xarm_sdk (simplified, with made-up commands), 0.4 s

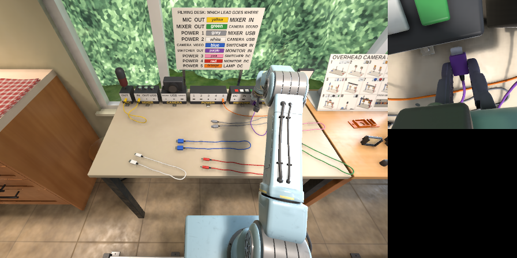R 759 -145 850, 33 0 -94, -1 -100 0, 20. Base. Head 0 49. Camera 18 185 1468, 66 0 -75, 0 -100 0
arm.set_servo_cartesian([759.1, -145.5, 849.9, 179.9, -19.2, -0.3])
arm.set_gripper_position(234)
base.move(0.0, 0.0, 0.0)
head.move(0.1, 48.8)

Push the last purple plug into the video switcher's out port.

arm.set_servo_cartesian([767.3, -145.5, 849.7, 179.9, -19.7, -0.8])
arm.set_gripper_position(0)
base.move(0.0, 0.2, 0.0)
head.move(0.0, 48.8)
